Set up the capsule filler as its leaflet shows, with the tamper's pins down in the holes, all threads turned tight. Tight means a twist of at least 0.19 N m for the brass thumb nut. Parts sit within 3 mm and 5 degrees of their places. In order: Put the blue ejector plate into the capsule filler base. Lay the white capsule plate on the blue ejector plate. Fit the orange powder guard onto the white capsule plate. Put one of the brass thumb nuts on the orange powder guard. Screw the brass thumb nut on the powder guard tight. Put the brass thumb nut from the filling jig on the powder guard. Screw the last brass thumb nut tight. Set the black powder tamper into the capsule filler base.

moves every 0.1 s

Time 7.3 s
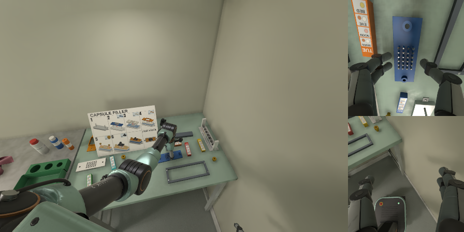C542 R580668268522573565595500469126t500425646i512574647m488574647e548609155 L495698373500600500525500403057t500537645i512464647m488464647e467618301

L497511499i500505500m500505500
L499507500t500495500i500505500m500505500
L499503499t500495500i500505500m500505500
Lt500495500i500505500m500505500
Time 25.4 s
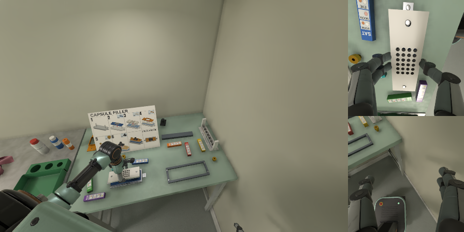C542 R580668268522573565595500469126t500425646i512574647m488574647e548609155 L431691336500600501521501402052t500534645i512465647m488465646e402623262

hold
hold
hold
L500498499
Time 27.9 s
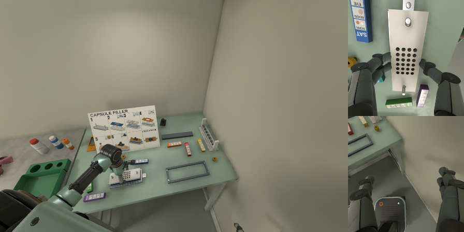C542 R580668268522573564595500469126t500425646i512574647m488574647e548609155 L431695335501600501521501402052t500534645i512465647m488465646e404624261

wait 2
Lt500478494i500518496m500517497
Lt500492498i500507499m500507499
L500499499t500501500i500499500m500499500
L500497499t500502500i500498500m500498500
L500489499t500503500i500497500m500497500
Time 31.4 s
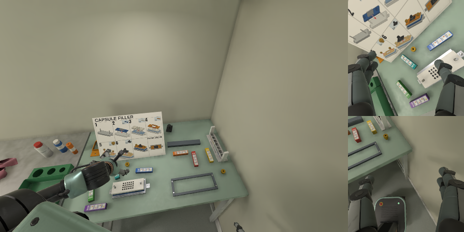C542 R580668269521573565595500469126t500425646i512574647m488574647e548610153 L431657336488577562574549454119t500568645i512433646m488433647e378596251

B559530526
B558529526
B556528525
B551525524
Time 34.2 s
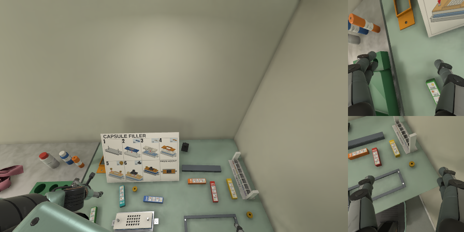C542 R580668268522573565595500469126t500425646i512574647m488574647e548609156 L391686315466583543586546480119t500568645i512433646m488433647e371580252

L466516519498486495500
L476512537498487490500
L483508549497488487500
L491504553494491487500
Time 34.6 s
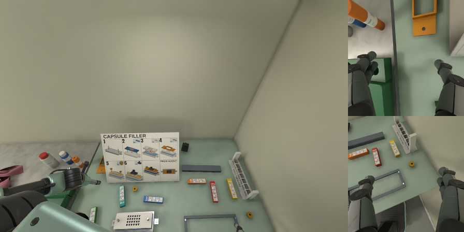C542 R580668268522573565595500469126t500425646i512574647m488574647e548609155 L381691330471589534594533494119t500568645i512433646m488433647e371582259

L496502553492494487500
L501501547491496487500
L502501543490497488500
L503501539490498490500
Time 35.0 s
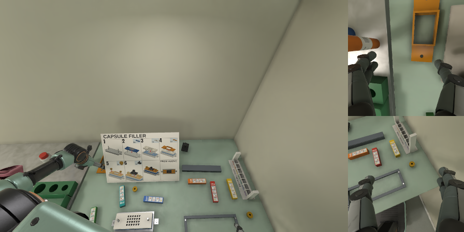C542 R580668268522573565595500469126t500425646i512574647m488574647e548609155 L381692349486597520599515497119t500568645i512433646m488433647e379598265

L503502537490498491500
L502503534490498492500
L502506530490498493500
L502510524491498495500
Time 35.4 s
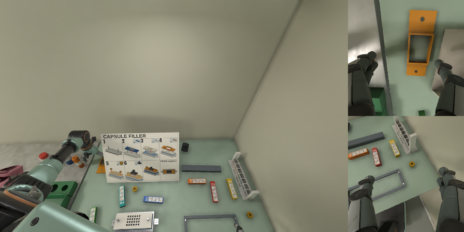C542 R580668268522573564595500469126t500425646i512574647m488574647e548609155 L382695362498600505600502499119t500568645i512433646m488433647e395610282

L503511515493499496500
L502506506
hold
L499498497500500501500
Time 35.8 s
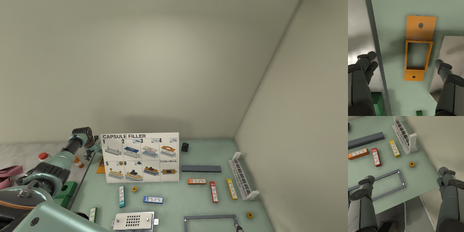C542 R580668268522573564595500469126t500425646i512574647m488574647e548609155 L382698364500600500600500499119t500568645i512433646m488433647e403611292

hold
hold
hold
L501499500
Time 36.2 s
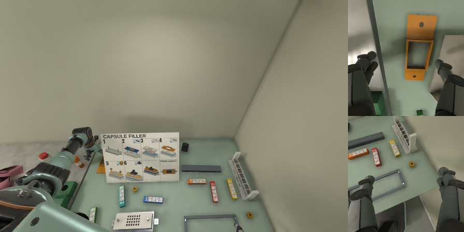C542 R580668268522573564595500469126t500425646i512574647m488574647e548609155 L382697364500600500600500499119t500568645i512433646m488433647e403611293

L501499500
hold
L501498499
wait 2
L505507499t500495500i500504500m500502499
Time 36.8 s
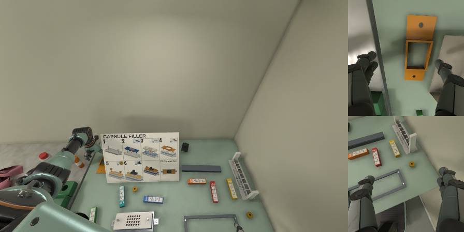C542 R580668268522573564595500469126t500425646i512574647m488574647e548609155 L382697364500600500600500499119t500568645i512433646m488433647e403611293

L509514500500499500500t500493500i500505500m500504499
L508515500i500505500m500504500
L503511500i500505500m500505500
L500506499i500505500m500506500
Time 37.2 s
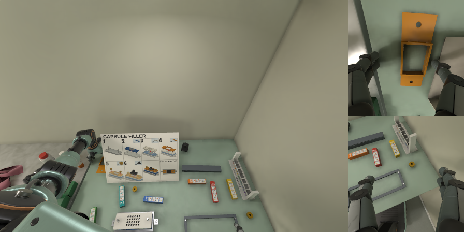C542 R580668268522573564595500469126t500425646i512574647m488574647e548609155 L385703365500600500600500500107t500562645i512439647m488437647e407612296

Lt500499500i500505500
Lt500498500i500505500m500505500
L501498499t500497500i500505500m500506500
Lt500497500i500505500m500506500
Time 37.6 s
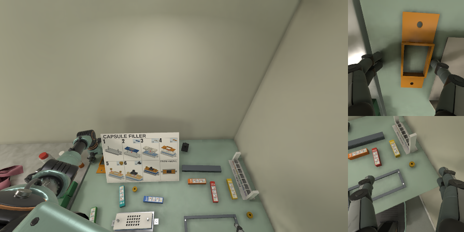C542 R580668268522573564595500469126t500425646i512574647m488574647e548609155 L385704365500600500600500500098t500560646i512445646m488444646e408612296

Lt500497500i500506500m500506500
Lt500496500i500506500m500506500
Lt500496500i500506500m500506500
Lt500496500i500505500m500506500
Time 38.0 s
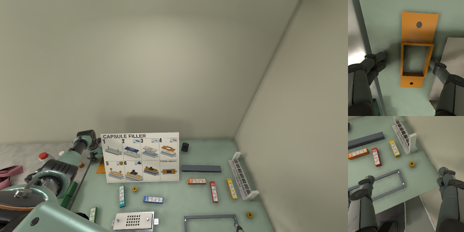C542 R580668268522573564595500469126t500425646i512574647m488574647e548609155 L385704365500600500600500500087t500555645i512452646m488451646e408612296

Lt500496500i500505500m500506500
Lt500495500i500505500m500506500
Lt500495500i500505500m500505500
Lt500495500i500505500m500505500
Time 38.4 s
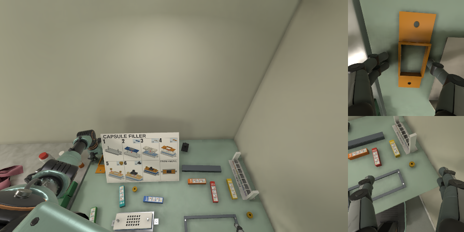C542 R580668268522573564595500469126t500425646i512574647m488574647e548609155 L385704365500600500600500500076t500550645i512457646m488458646e408612296

Lt500495500i500505500m500505500
Lt500495500i500505500m500505500
Lt500496500i500505500m500505500
Lt500495500i500505500m500505500
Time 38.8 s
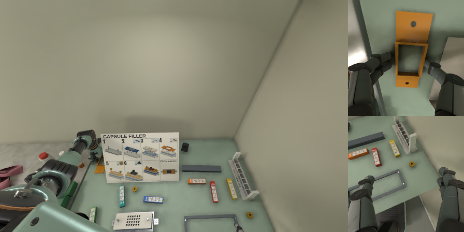C542 R580668268522573564595500469126t500425646i512574647m488574647e548609155 L385704365500600500600500500065t500545645i512463646m488463646e408612296

Lt500495500i500505500m500505500
Lt500495500i500505500m500505500
Lt500495500i500505500m500505500
Lt500499500i500505500m500500501
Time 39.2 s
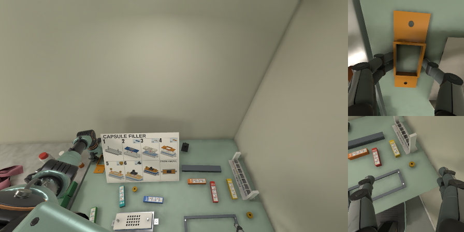C542 R580668268522573564595500469126t500425646i512574647m488574647e548609155 L385704365500600500600500500056t500541646i512469647m488467647e408612296

Lt500496500i500503500m500503500
Lt500485498i500510498m500511498
Lt500475494i500517496m500518495
Lt500472492i500520494m500520494
Lt500472492i500522494m500522494
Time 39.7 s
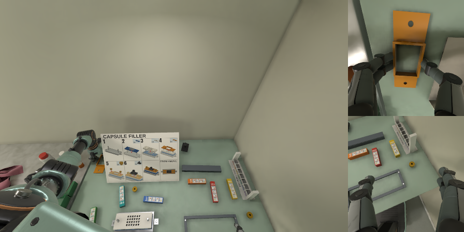C542 R580668268522573564595500469126t500425646i512574647m488574647e548609155 L385704365500600500600500500052t500538645i512469646m488469647e408612296

Lt500473493
L501496499
L500484499
L499470497500501500500
L497460488497506499500
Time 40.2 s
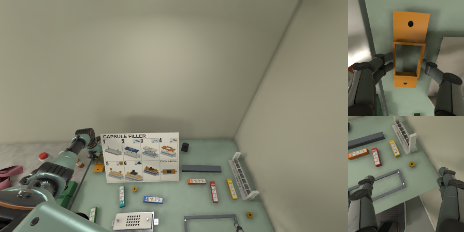C542 R580668268522573564595500469126t500425646i512574647m488574647e548609155 L384698364500600500600500500052t500538645i512469646m488469647e404611292

L497457477493510497500
L495464464491514495500
L493476455490516494500
L492488449490517493500
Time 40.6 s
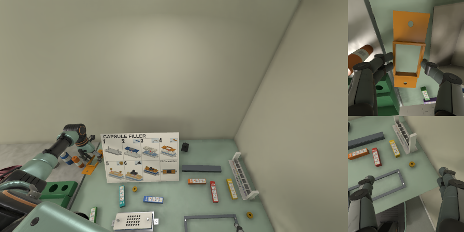C542 R580668268522573564595500469126t500425646i512574647m488574647e548609155 L382685351504599489598494482052t500538645i512469646m488469647e390605282

L493494448490517493500
L494498446491518492500
L498498446492518492500
L506498451493517492500
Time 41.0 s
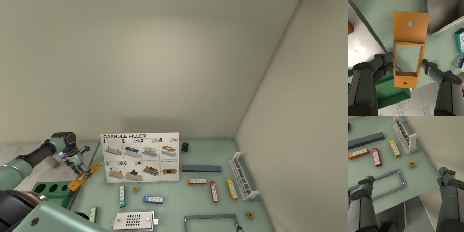C542 R580668268522573565595500469126t500425646i512574647m488574647e549609155 L380683330509596475590481460052t500538645i512469646m488469647e379594273

L515497456493517491500
L529496465495518491500
L540496472497519491500
L547497476499519492500
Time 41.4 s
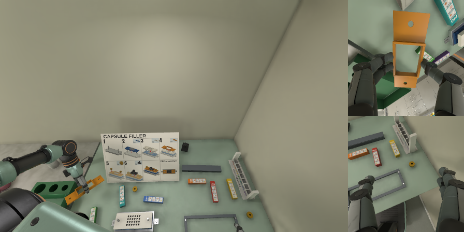C542 R580668268522573565595500469126t500425646i512574647m488574647e549609155 L391683315513593465573468440052t500538645i512469646m488469647e374584269

L548498477500518492500
L548498477503518493500
L550498476505518493500
L549498476507518495500
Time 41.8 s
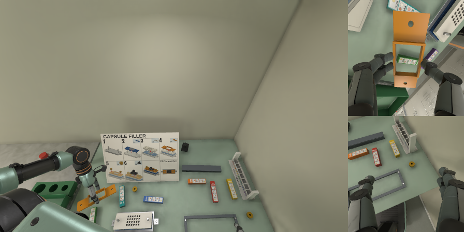C542 R580668268522573564595500469126t500425646i512574647m488574647e548609155 L411682305513593465551464422052t500538645i512469646m488469647e373584266

L549499475509517496500
L549499475511516498500
L549499475512516499500
L545499479511514500500
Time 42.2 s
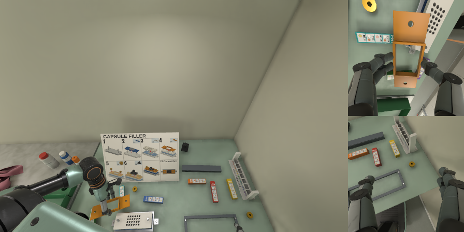C542 R580668268522573564595500469126t500425646i512574647m488574647e548609155 L431682295509597477529475408052t500538645i512469646m488469647e377595254

L539499482510512501500
L535499484510511501500
L531499485509510502500
L528500486508508502500
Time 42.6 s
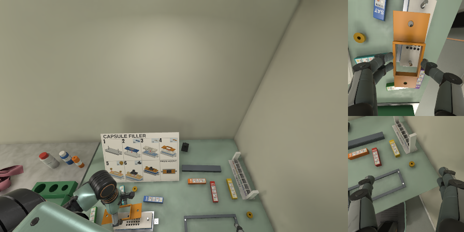C542 R580668268522573564595500469126t500425646i512574647m488574647e548609155 L445682289505599490514489402052t500538645i512469646m488469647e395615232

L527502487508508502500
L523506488507507503500
L518509491505505503500
L511507495503503502500
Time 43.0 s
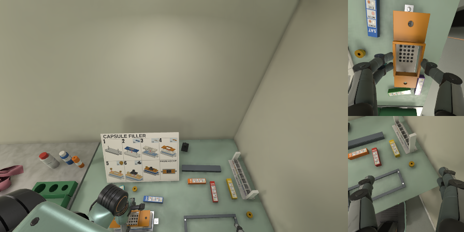C542 R580668268522573565595500469126t500425646i512574647m488574647e548609156 L454684285501600499505499400052t500538645i512469646m488469647e423622213

hold
hold
hold
hold
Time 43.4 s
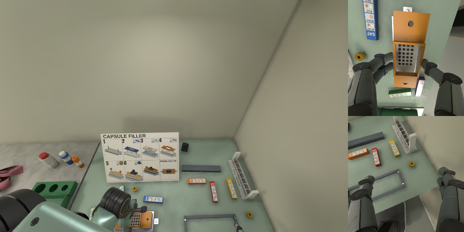C542 R580668268522573565595500469126t500425646i512574647m488574647e548609155 L455685284500600500504500400052t500538645i512469646m488469647e427622210

L501500500
L501498500
L499495502501499500500
L498495503
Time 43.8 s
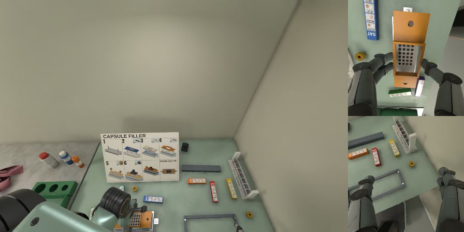C542 R580668268521573565595500469126t500425646i512574647m488574647e548609156 L455684284500600501504501400052t500538645i512469646m488469647e426622210

L498502503501499500500
L499506502
hold
L500501500
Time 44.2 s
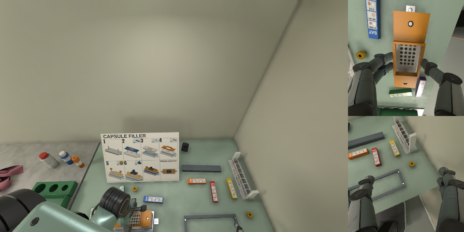C542 R580668268522573565595500469126t500425646i512574647m488574647e548609155 L455686285500600501505501400052t500538645i512469646m488469647e426622211

hold
hold
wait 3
L500500501
hold
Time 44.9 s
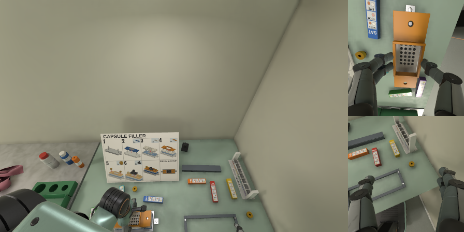C542 R580668268522573565595500469126t500425646i512574647m488574647e548609155 L454686285500600501505501400052t500538645i512469646m488469647e425622211

hold
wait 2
L500500500
L500501500
L500503500
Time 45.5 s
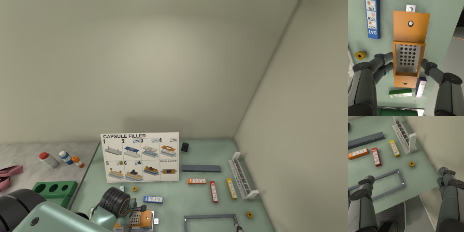C542 R580668268522573565595500469126t500425646i512574647m488574647e548609155 L454686285500600501505501400052t500538645i512469646m488469647e425622211

L500505500
L500505500
L500505500
L500504500
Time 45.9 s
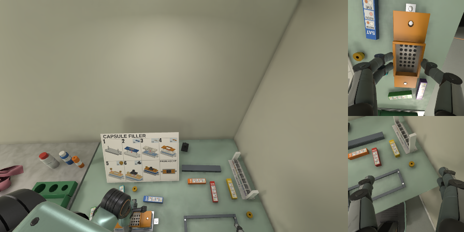C542 R580668268522573565595500469126t500425646i512574647m488574647e548609155 L454689285500600501505501400052t500538645i512469646m488469647e426622211

L500505500
L500505501
L500504501
L500503500
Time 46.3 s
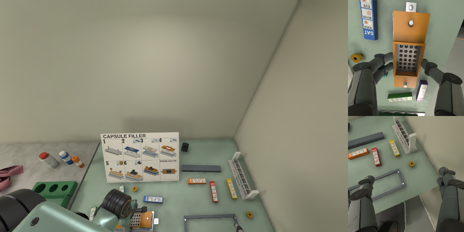C542 R580668268522573565595500469126t500425646i512574647m488574647e548609155 L454691285500600501505501400052t500538645i512469646m488469647e426622211

L500503500
L500503500
L500504500
L500503500
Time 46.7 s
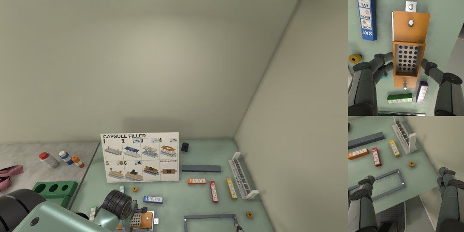C542 R580668268522573565595500469126t500425646i512574647m488574647e548609156 L454692285500600501505501400052t500538645i512469646m488469647e426622211

L500503500
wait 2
Lt500485497i500513497m500513497
L499501500t500499500i500501500m500501500
Lt500501500i500499500m500499500
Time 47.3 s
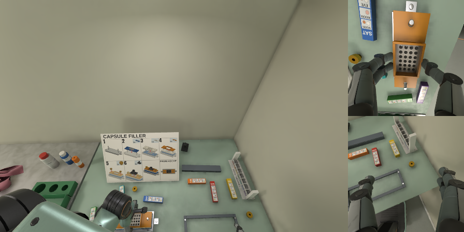C542 R580668268522573565595500469126t500425646i512574647m488574647e548609156 L454692285500600501505501400054t500539645i512468647m488468647e426623211

L500498500t500502500i500497500m500497500
L500486501500499500500t500503500i500497500m500497500
L499475503500498500500t500506500i500491500m500491500
L497474512499493500500
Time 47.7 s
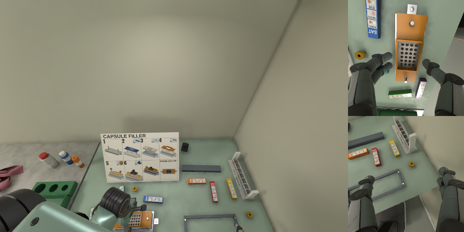C542 R580668268522573565595500469126t500425646i512574647m488574647e548609156 L454686286500600501507501400065t500544645i512462647m488462647e425622212

L496481523499488499500t500501500m500494500
L493494536500483500500
L491506543499480500500
L491515546499479500500
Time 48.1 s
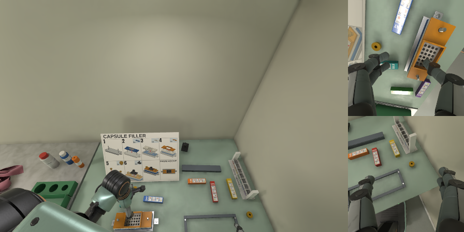C542 R580668268522573565595500469126t500425646i512574647m488574647e548609155 L451684300500600500531500405069t500544645i512458647m488458647e416626227

L492518545500480500500
L493521542500480500500
L493522538500481500500
L495521527500485500500
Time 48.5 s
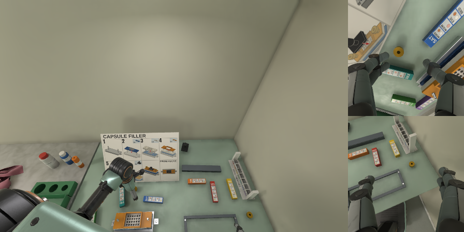C542 R580668268522573565595500469126t500425646i512574647m488574647e548609155 L448693317500600499556500417069t500544645i512458647m488458647e415630244

L497518517501490500500
L499511506
L499504501500499500500
hold
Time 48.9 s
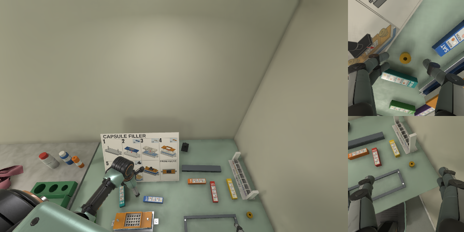C542 R580668268522573565595500469126t500425646i512574647m488574647e548609155 L447698320500600499561499421069t500544645i512458647m488458647e417631247

hold
Lt500495500i500504500m500504500
Li500505500m500505500
Lt500495500i500505500m500505500
Lt500495500i500505500m500505500
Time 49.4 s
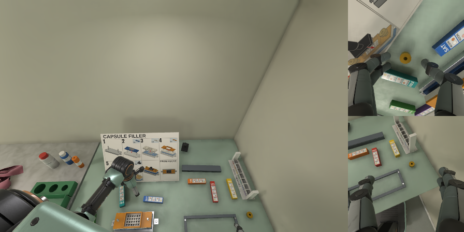C542 R580668268522573565595500469126t500425646i512574647m488574647e548609155 L447698320500600499561500421060t500539645i512462647m488462647e417631247

Lt500495500i500505500m500505500
Lt500495500i500505500m500505500
Lt500495500i500505500m500505500
Lt500495500i500505500m500505500
